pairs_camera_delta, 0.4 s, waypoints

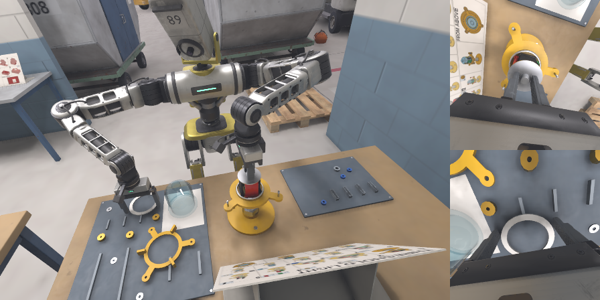R -315 216 833, 11 82 56, -98 18 -7, 110. L 73 67 661, 10 77 63, -19 -61 77, 25. Base. Camera 676, -10 -77 -63

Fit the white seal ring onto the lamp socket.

R: position x=-1 y=-1 z=+2 rotation rx=+0.0 ry=+0.0 rz=+0.0 | L: position x=+0 y=+0 z=+0 rotation rx=-0.1 ry=+0.0 rz=+0.0 | base forward=+0 left=+0 turn_left=+0.0
